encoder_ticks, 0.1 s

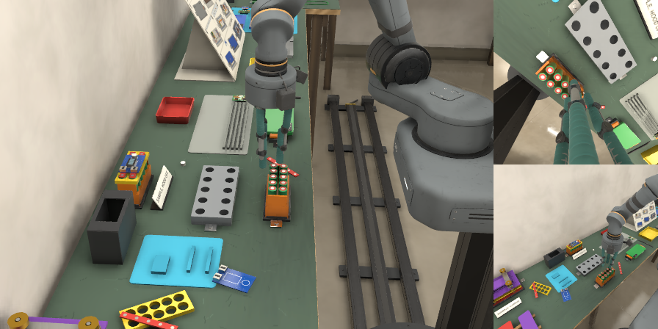R joints 49 -65 13 131 -11 42 -86, 416 -48 106, 0 0 -100, 100 2 0, 31. Torso joints 721. Base. Camera 388 1011 762, 6 -84 -54, -100 -7 0
2608,1306,2201,3536,1922,2523,1071,31,721,0,0,2048

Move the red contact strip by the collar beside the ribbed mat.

2540,1307,2239,3483,1919,2541,1110,35,721,0,0,2048
